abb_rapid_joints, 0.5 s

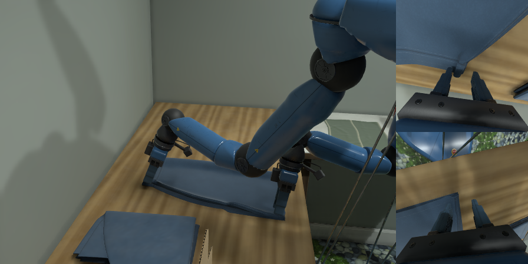R joints -57 1 111 13 -99 17, 259 144 823, -6 30 -95, -68 68 26, 45. L joints 9 28 73 -13 -83 38, 651 358 824, 25 27 -93, -74 67 0, 45. Torso joints 647. Base. Camera -453 990 1546, 73 -55 -40, -60 -80 1
T_ROB_R: MoveAbsJ [-56.7,0.8,111.5,12.5,-99.1,16.6], vmax, fine, tool0;
T_ROB_R: g_MoveTo 44.8;
T_ROB_L: MoveAbsJ [8.9,27.9,72.8,-13.5,-83.5,38.4], vmax, fine, tool0;
T_ROB_L: g_MoveTo 44.8;
Set_torso [647.2];
Set_base [0.0,0.0,0.0];

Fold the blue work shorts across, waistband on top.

T_ROB_R: MoveAbsJ [-56.5,1.1,115.3,12.5,-101.7,16.9], vmax, fine, tool0;
T_ROB_R: g_MoveTo 59.8;
T_ROB_L: MoveAbsJ [9.0,27.9,78.8,-13.4,-89.3,37.0], vmax, fine, tool0;
T_ROB_L: g_MoveTo 59.8;
Set_base [0.1,0.0,0.0];
